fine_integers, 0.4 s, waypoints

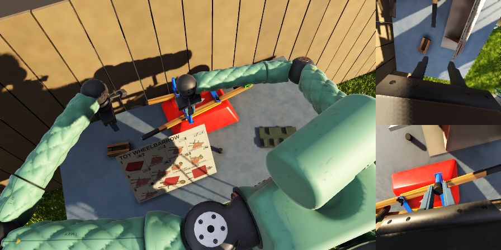R 664 110 234, 0 0 -100, -3 100 0, 22. L 631 441 402, 0 0 -100, -100 -2 0, 50. Base. Camera -5 283 1303, 49 -11 -87, -35 -93 -8
66432,11018,23428,-417,31382,-47,2170,63093,44095,40162,22456,-21920,-8,4966,0,0,0

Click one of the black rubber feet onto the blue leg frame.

66474,10992,22271,-421,31368,-45,1994,63046,44102,40190,22452,-21918,6,4966,-10,1,-1
